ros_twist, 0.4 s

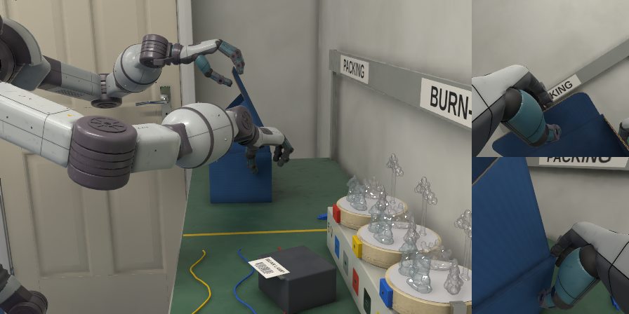R 836 117 126, 3 50 -86, 90 37 25, 60, tips 22 18 154, 30 98 155, 6 98 154. L 748 231 376, 71 -5 -70, -70 5 -71, 28, tips 22 -33 153, 29 -81 155, 6 -82 154. Base. Camera 699 -1382 538, 3 97 -25, 100 -4 -2

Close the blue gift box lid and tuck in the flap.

right_twist: {linear: {x: -0.017, y: 0.004, z: -0.002}, angular: {x: 0.00, y: 0.00, z: 0.00}}
right_gripper: {position: 0.060}
right_thumb: {thumb_x: 0.000, thumb_y: 0.000, thumb_z: 0.000}
right_index: {index_x: 0.000, index_y: 0.000, index_z: 0.000}
right_middle: {middle_x: 0.000, middle_y: 0.000, middle_z: 0.000}
left_twist: {linear: {x: 0.000, y: 0.001, z: -0.004}, angular: {x: -0.02, y: -0.24, z: 0.00}}
left_gripper: {position: 0.013}
left_thumb: {thumb_x: -0.002, thumb_y: -0.014, thumb_z: 0.000}
left_index: {index_x: 0.000, index_y: 0.019, index_z: 0.000}
left_middle: {middle_x: 0.000, middle_y: 0.016, middle_z: 0.000}
cmd_vel: {linear: {x: 0.000, y: 0.000}, angular: {z: 0.000}}
